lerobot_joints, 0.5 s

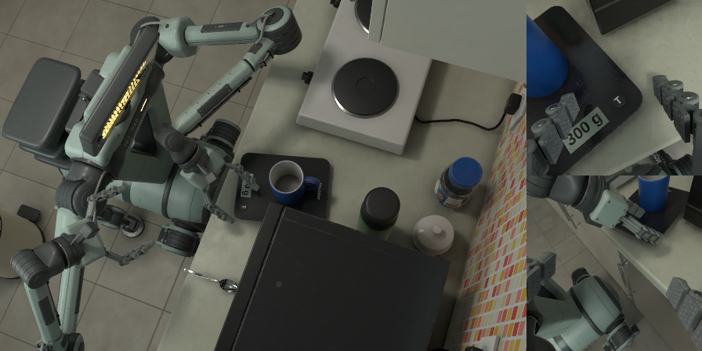R joints 35 69 44 136 -41 98 40, 258 -218 193, 40 72 -57, 67 -65 -36, 116. L joints 110 11 -79 126 -105 97 97, 421 -92 55, 62 -18 -77, -28 -96 0, 84. Torso joints 232. Camera 723 -358 1354, -20 25 -95, 93 35 -11
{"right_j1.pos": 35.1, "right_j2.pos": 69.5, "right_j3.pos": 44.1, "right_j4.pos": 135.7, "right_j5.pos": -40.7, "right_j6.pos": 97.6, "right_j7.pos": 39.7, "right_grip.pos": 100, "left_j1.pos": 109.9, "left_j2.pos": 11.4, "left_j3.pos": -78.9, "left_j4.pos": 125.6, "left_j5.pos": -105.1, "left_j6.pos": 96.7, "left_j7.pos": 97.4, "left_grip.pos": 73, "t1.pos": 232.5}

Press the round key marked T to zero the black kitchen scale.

{"right_j1.pos": 35.0, "right_j2.pos": 69.4, "right_j3.pos": 44.1, "right_j4.pos": 135.8, "right_j5.pos": -40.8, "right_j6.pos": 97.6, "right_j7.pos": 39.7, "right_grip.pos": 100, "left_j1.pos": 109.7, "left_j2.pos": 11.1, "left_j3.pos": -79.2, "left_j4.pos": 125.5, "left_j5.pos": -105.4, "left_j6.pos": 96.8, "left_j7.pos": 97.6, "left_grip.pos": 1, "t1.pos": 232.5}
